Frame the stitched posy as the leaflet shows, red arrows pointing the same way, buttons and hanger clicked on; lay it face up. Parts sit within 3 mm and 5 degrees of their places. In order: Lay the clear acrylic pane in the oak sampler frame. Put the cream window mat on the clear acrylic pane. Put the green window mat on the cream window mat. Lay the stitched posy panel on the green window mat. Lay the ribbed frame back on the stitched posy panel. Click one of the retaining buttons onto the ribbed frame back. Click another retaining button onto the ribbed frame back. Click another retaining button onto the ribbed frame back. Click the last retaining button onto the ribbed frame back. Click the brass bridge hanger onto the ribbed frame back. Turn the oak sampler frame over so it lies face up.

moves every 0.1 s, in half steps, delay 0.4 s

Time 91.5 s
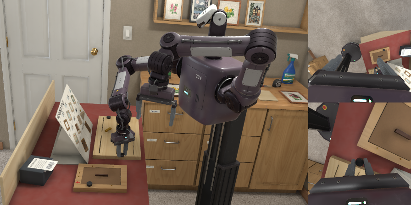C524 R483744613500600500417501445025e480648684 L515643521500600500404500530110e592565510

R486506395e497500393
R488510402e507508401
R491510412
R493510436
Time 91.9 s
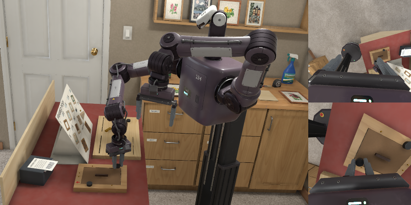C524 R480745589501600500417501445025e474651661 L515643521500600500404500530110e592566510

R495508460
R499504485
R501500498
hold
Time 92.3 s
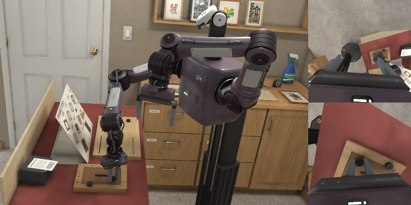C524 R478747568501600501417501445025e475651639 L515644521500600500404500530110e592566510

hold
hold
hold
R501500504
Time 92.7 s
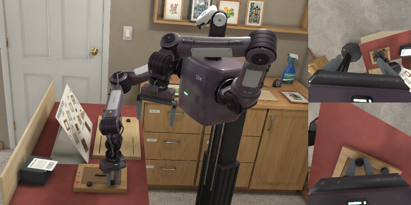C524 R477748565500600500417500445025e477652633 L515643521500600500404500530110e592566510

hold
hold
hold
hold
hold
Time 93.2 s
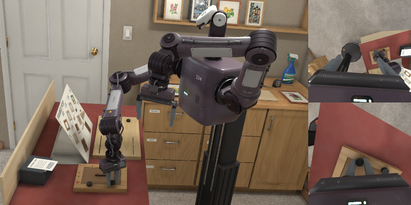C524 R477749565500600500417500445025e477652633 L515644521500600500404500530110e592566510

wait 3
R501500503
R501504503499502502500
R502508501
R504510501
R501508503498500499500
R501504503
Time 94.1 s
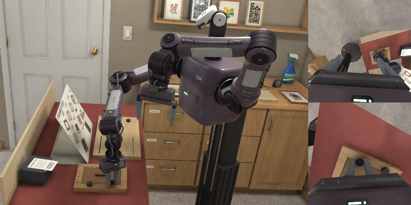C524 R477749565500600500417500445025e477652634 L515644521500600500404500530110e592566510

R501502503
hold
hold
R502504501
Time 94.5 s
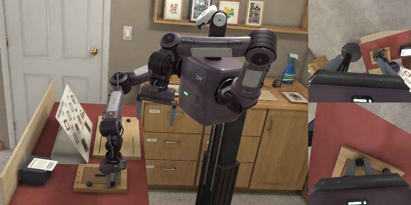C524 R477751565500600500416500446025e477653633 L515643521500600500404500530110e592566510

R502508501
R501512503
R501514503
hold
R502512501500500500517
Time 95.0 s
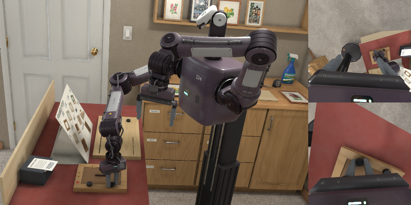C524 R477751565500600499416500446025e477654634 L515643521500600500404500530110e592566510

R502506501
R502502501
R501500503
R501498503
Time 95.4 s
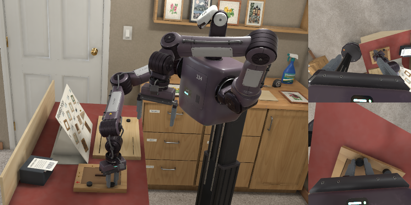C524 R477752565500600500416500446025e477654633 L516643521500600500404500530110e592566510

hold
hold
hold
hold
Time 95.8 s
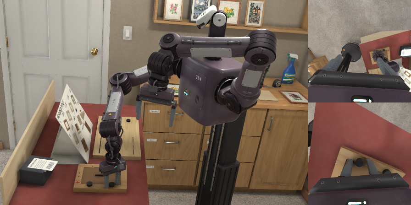C524 R477752565500600500416500445042e477654633 L515644521500600500404500530110e592566510

R500490506
R501480515500500500508
R504472537500498500500
R506470561500496500500
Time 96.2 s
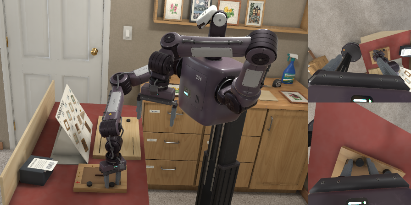C524 R477752565500600500416500445042e477654633 L515643521500600500404500530110e592566510

R506476585500496500500
R506484602500496500500e489482592
R507490606500496500500
R507492606500494500500
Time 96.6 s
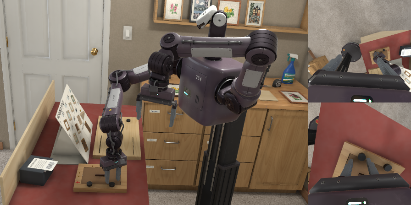C524 R477747570500600500417500445047e476652638 L515644521500600500404500530110e592566510

R507494606501494498500
R507494606501496498500
R508494605500496500500
R510494605502494501500
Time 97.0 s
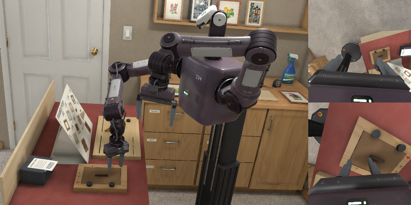C524 R478744592499600499419499442050e473648658 L515643521500600500404500530110e592566510

R510496605
R506496604500496500500
R505496606500494500500
R507496606501494498500
